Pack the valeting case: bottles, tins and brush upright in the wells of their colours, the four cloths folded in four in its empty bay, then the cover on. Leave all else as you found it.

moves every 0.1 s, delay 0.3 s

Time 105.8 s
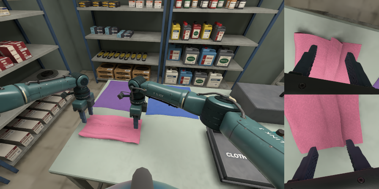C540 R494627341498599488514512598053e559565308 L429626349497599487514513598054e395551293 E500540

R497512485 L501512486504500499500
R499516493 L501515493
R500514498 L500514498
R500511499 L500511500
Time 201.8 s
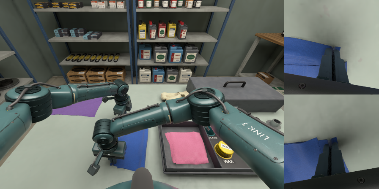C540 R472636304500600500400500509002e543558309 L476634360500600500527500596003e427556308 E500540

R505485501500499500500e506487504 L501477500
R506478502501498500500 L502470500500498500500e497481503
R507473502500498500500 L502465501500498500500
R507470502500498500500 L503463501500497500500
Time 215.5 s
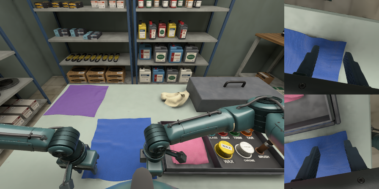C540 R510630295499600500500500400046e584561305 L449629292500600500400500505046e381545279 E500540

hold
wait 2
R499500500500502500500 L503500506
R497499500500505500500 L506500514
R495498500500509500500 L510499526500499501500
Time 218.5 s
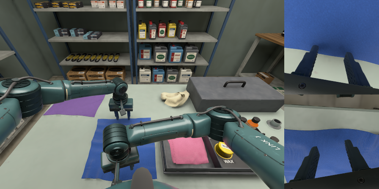C540 R483626291500600501403500477049e555573305 L475630356500600500400500497049e423551308 E500540

R493507498500506500500
R496510499
R499511500
R500508500
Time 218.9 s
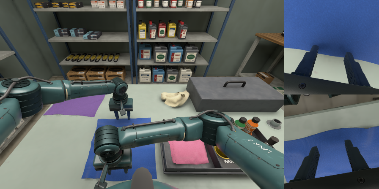C540 R478628291501600500400501495049e551576303 L475630356500600500400500497049e423551308 E500540

hold
R500500500
hold
R500500500 L500501500
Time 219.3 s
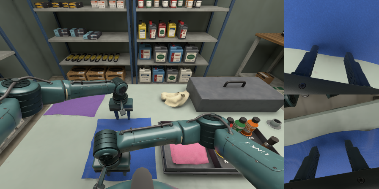C540 R478631290501600500400501496049e551577302 L475630356500600500400500497049e423551308 E500540

R500504500500500501500 L500504499500500501500
R500508500 L501508499e503500500
R501508500 L501509500
R500506500 L501507501
R500506500 L500506500
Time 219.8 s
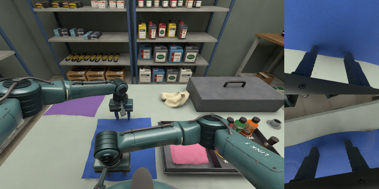C540 R478633290500600500400500496049e552578302 L475631355499600500400499497049e423551308 E500540

R500505500 L500504499
R500504500499501500500 L500504499
R500504500 L500504500
L499504500
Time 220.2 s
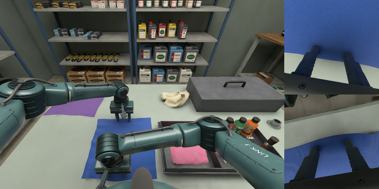C540 R478636290500600500400500496049e552579301 L476634355499600500400499497049e424552308 E500540

hold
hold
R500502500500500500493 L499503500499500500493
hold
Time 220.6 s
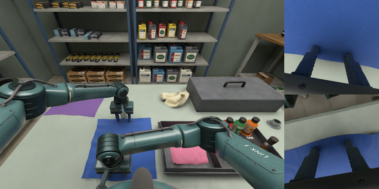C540 R478636291500600500400500497049e552580301 L476634356500600500400500497049e424553308 E500540

R500501500500500501493 L500502500500500501500
L499502499500500501493
R500501500500500501496
L499502500500500501497
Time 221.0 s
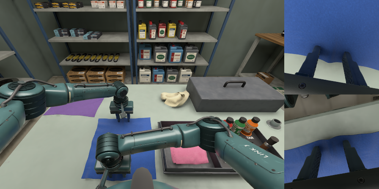C540 R478636291500600500400500497037e552580301 L476634356500600500400500497042e424553308 E500540

hold
R499502500
R499502500500500500493 L499502500500500500493
hold
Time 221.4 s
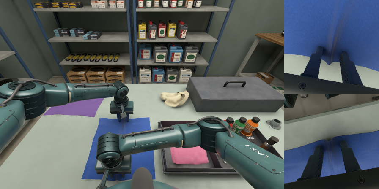C540 R478636291499600500400499497033e552580301 L476634356499600500400499497032e424553308 E500540

R500501500500500500497
hold
L500502500499500500497
L500502500499500500490
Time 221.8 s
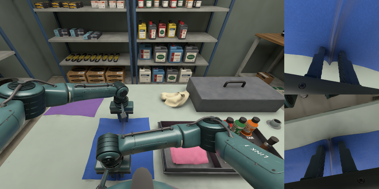C540 R478636291500600500400500497023e552580301 L476634356500600500400500497026e424553308 E500540

hold
L499502499500500501509
R500501500500500500493
L499502500500500500495
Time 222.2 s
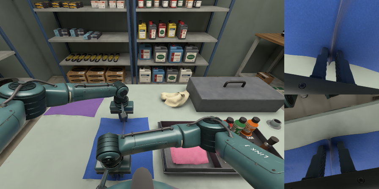C540 R478636291500600500400500497023e552580301 L476634356500600500400500497016e424553308 E500540

L500502500500500500493
hold
hold
L500502500500500500497
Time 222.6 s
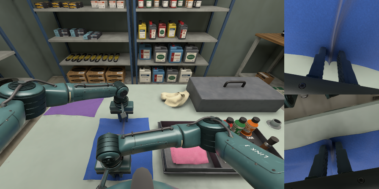C540 R478636290500600500400500497016e552580301 L476634356500600500400500497017e424553308 E500540

hold
hold
L499502499
hold
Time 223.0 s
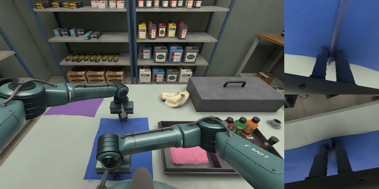C540 R478636290500600500400500497016e552580301 L476634356500600500400500497015e424553308 E500540

R500501500500500500494 L499502500499500500495
hold
R500501500500500500494 L500502500500500500497
hold
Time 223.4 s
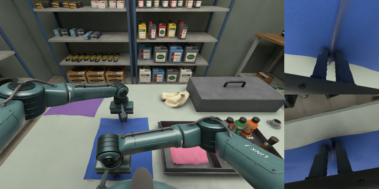C540 R478636290500600500400500497016e552580301 L476634356500600500400500497009e424553308 E500540

L499502499500500501506
hold
R499501500500500500497
L501502500500500500497
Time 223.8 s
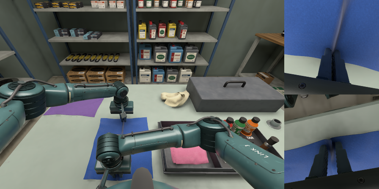C540 R478636290500600500400500497010e552580301 L475634356499600500400499497008e424553308 E500540

R500501500500500500504
L500502500499500500504
hold
hold
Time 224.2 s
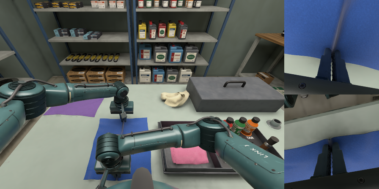C540 R478636290500600500400500497008e552580301 L476634356499600501400499497003e424553308 E500540

hold
R500501500500500500497 L500502499500500500497
hold
hold
R500501500500500500497 L499502500500500500497
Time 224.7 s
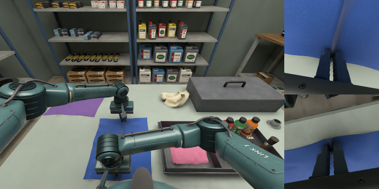C540 R478636290500600500400500497008e552580301 L476634356499600500400499497007e424553308 E500540

hold
hold
R500501500500499500504 L500502500500500500504
hold
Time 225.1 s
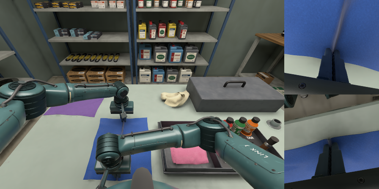C540 R478636290500600500400500497002e552580301 L476634356500600500400500497002e424553308 E500540

R500501500500500500500
hold
hold
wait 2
R500496501 L499497500
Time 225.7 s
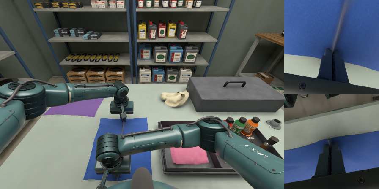C540 R478636290500600500400500497002e552580301 L476634356500600500400500497002e424553308 E500540

R499489501 L498490500
R498481501 L498481501
R497476500e496488506 L498475501
R497472501e495486507 L497473501499500500500
R496471501e495487506 L496472501
R496471501e494488505 L497471501
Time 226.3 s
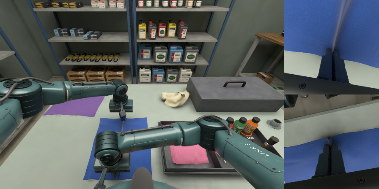C540 R477630291500600500400500497002e551577303 L475629356500600500400500497002e422549308 E500540

R496471501e494487505 L497471502
R496471501e494483507 L496472502
R495472501499501500500e493474509 L496472501e495483498
R491473501499501501500e491476507 L492472502500500501500
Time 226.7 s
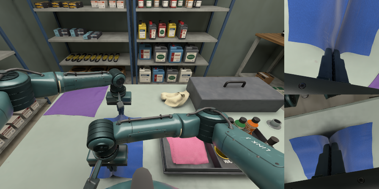C540 R475618291500600500400500497002e549571305 L474616356500600500400500497002e419543307 E500540

R486475502500501502500e488484503 L487474502500501502500
R481479503500500503500e486489501 L482479503500501503500
R477482503500500505500 L479482503500501505500
R477485503500501505500 L478485503499501505500
